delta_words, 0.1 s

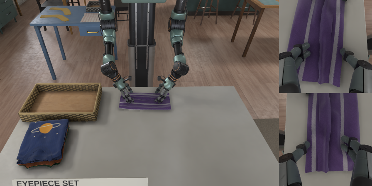R -55 852 946, 52 85 -6, 0 -7 -100, 80, tips 0 -49 146, 12 47 147, -12 48 147. L 116 852 945, -53 85 -7, -1 8 100, 77, tips 0 47 146, 12 -47 147, -12 -48 146. Base. Camera 872, 0 66 75, 100 0 0

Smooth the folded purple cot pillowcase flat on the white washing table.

R left 1 down 2 away 17 tipaway 0 open 2t500498500i500500500m500499500 L left 2 down 3 away 16 cw 1 open 3t500503500i500500500m500501500 B500500500
